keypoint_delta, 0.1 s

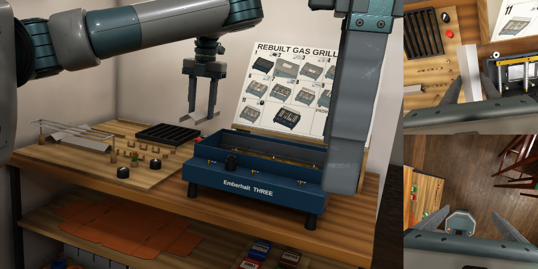R 133 107 350, 0 100 0, -30 0 -96, 128. L 19 285 1240, 0 100 1, 91 0 -42, 54. Base. Camera 468, 2 27 96, 100 -8 0

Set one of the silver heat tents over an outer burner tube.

R500500500500500500500500500 L539491452492499504510499495
